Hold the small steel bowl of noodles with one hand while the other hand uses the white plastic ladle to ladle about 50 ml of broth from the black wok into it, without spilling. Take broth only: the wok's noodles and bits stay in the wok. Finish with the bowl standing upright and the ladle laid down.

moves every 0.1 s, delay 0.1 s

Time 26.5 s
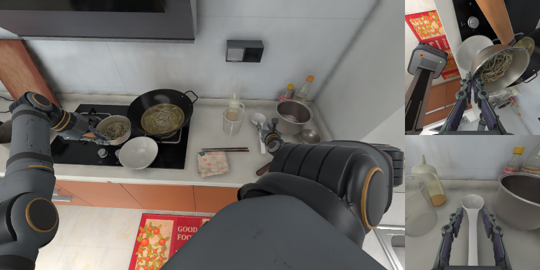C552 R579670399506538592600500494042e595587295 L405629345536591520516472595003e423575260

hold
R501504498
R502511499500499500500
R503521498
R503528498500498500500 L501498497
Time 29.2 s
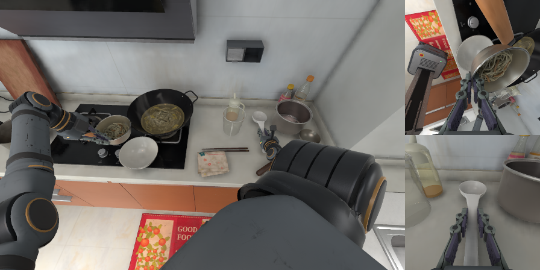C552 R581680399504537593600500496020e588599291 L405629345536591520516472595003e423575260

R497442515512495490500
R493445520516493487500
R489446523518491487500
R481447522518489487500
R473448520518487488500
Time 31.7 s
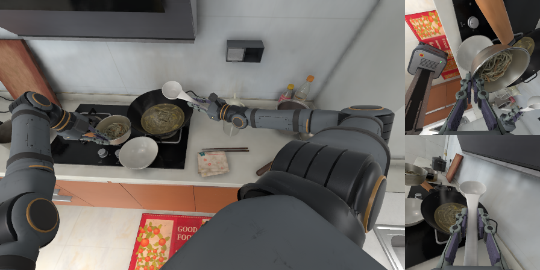C552 R486622390419518556548466581020e590576313 L406629345536591520516472595003e423575260

R477499499488501488500
R484502512487506489500
R486506521484509490500
R483512525481509493500
R478516526478509496500
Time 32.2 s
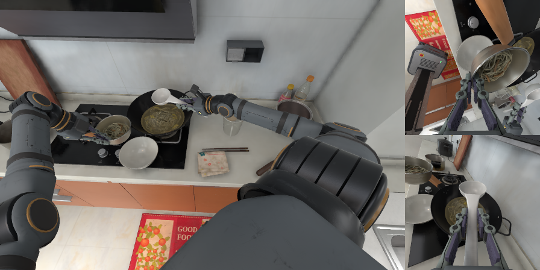C552 R475623391424541550543474587020e582590311 L406629345536591520516472595003e423576260

R469522521477507498500
R462524515478504498500
R463523508482502496500
R470519503488501494500
R481512500493500494500
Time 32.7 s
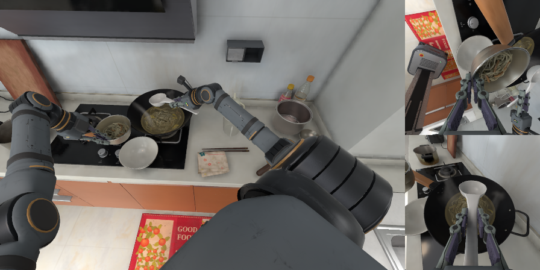C552 R464632400430558542550497587020e556608313 L406629345536591520516472595003e424576260

hold
hold
hold
hold
hold
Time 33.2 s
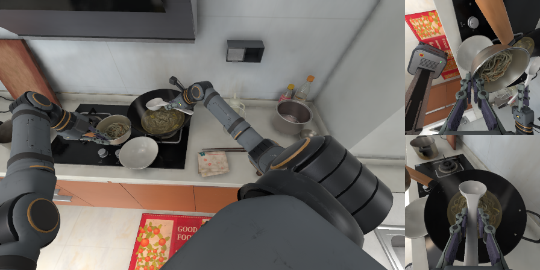C552 R460635400434565538550500587020e546610314 L406629345536591520516472595003e424576260

hold
hold
hold
R501499498
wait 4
R495499499500500496500
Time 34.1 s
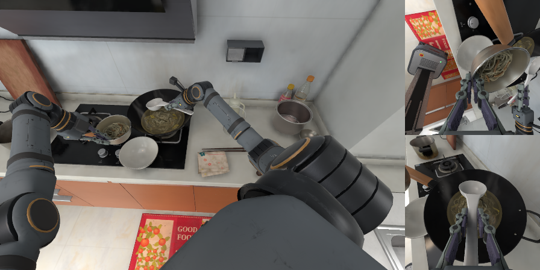C552 R460635400434565538550500587020e546610314 L406629345536591520516472595003e424576260

R490500501499500491500
R483502503498500485500
R479503505497500481500
R476503505497500478500
R475502505497500477500
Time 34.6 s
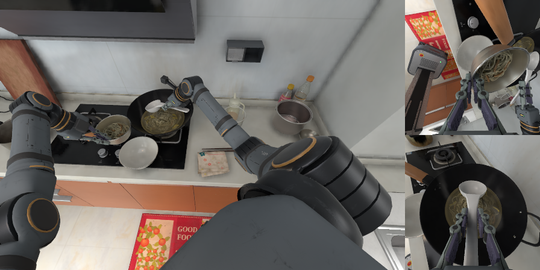C552 R455637402445575536549495587020e535610316 L406629345536591520516472595003e424576260

R475502505497499476500
R475503505497499477500
R476505504497499480500
R478508503498500484500
R483511502498500488500
